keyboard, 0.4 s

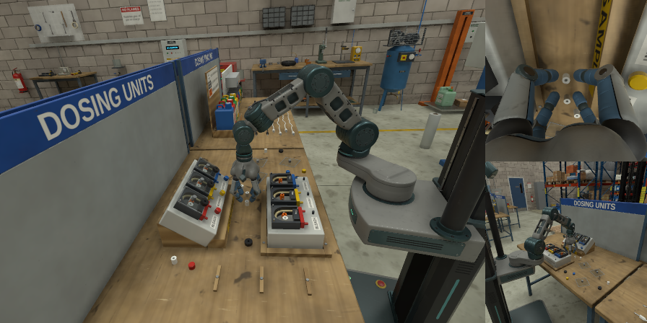R -14 561 788, 0 100 0, -65 0 76, 43, tips 0 -31 158, 31 0 158, 0 31 158, -31 0 157. Base. Camera 612, -2 46 89, 100 5 0

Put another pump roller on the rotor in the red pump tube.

> f22 w1 x18 thumb 0 5 0 index -5 0 0 middle 0 -5 0 ring 4 0 0
